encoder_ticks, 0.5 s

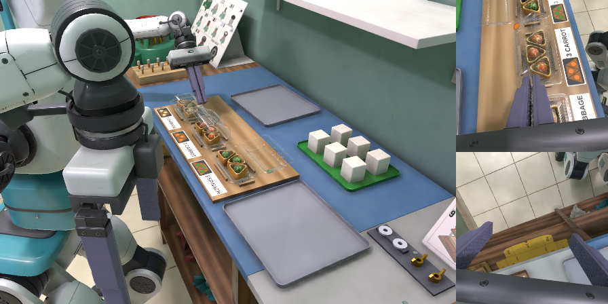R joints -5 120 31 106 -54 103 -150, 342 -376 262, 0 0 -100, 0 100 0, 128. L joints 102 118 -95 119 -58 77 -60, 306 391 98, 32 -56 -77, -87 -49 0, 4. Torso joints 258. Base. Camera 485 -688 616, -8 83 -55, 100 8 -1
1986,3409,2405,3252,1434,3218,340,128,3209,3386,972,3406,1394,2925,1362,4,258,0,0,2048

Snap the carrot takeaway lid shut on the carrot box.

1986,3409,2405,3252,1434,3218,340,128,3228,3352,1026,3397,1412,2967,1420,7,258,0,0,2048
